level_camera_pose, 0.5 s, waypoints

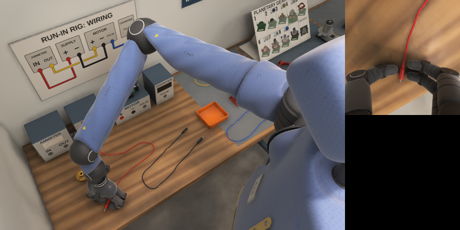R -292 1138 445, -1 100 -6, 98 0 -20, 20, tips 0 -22 159, 15 20 160, -15 21 160. Base. Camera 1142, -2 79 62, 100 3 0
R427785361499600494598500480020t500500500i500500500m500500500 B500500500

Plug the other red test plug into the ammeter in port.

R427785361499600494598500480004t500508500i500491500m500491500
